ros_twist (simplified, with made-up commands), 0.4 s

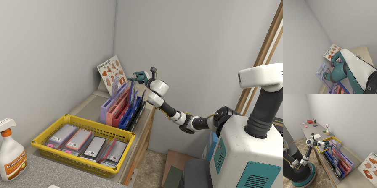R 516 -490 1221, 95 -14 -27, -9 -98 19, 40, tips 17 20 125, 21 42 63, 2 108 125, -10 38 59, -21 38 54. Base. Camera 339 554 1650, 9 -89 -45, -98 -16 13

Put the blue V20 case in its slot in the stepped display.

twist: {linear: {x: 0.001, y: 0.013, z: -0.118}, angular: {x: -0.06, y: 0.00, z: 0.01}}
gripper: {position: 0.025}
thumb: {thumb_x: 0.000, thumb_y: 0.000, thumb_z: 0.000}
index: {index_x: 0.000, index_y: 0.000, index_z: 0.000}
middle: {middle_x: 0.000, middle_y: 0.000, middle_z: 0.000}
ring: {ring_x: 0.000, ring_y: 0.000, ring_z: 0.000}
little: {little_x: 0.000, little_y: 0.000, little_z: 0.000}
cmd_vel: {linear: {x: 0.000, y: 0.000}, angular: {z: 0.000}}
